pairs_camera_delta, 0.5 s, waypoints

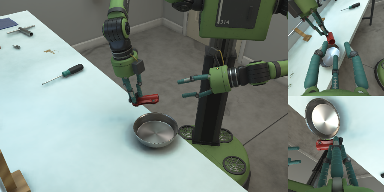R -30 -2 962, 22 83 52, -92 35 -18, 24. L 132 -33 968, -92 16 36, 20 -59 78, 50. Camera 712, 0 -80 -60

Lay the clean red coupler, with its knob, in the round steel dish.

R: position x=+47 y=+57 z=-35 rotation rx=-4.9 ry=-20.0 rz=+0.5 grip=-22 | L: position x=+19 y=+2 z=-3 rotation rx=+0.1 ry=+0.2 rz=+0.2
